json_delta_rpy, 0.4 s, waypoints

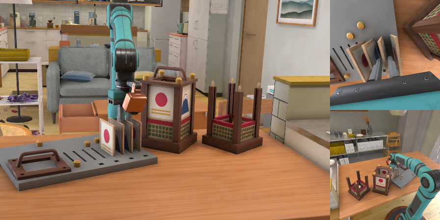R 518 -157 122, -1 0 -100, -10 99 0, 18. Camera 1846 -696 519, -86 45 -24, 46 89 3

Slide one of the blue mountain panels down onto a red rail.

{"arm": {"position": {"x": -0.1, "y": 0.0, "z": 0.0}, "rotation": {"roll": 0.0, "pitch": 0.1, "yaw": 0.0}, "grip": 0.06}}
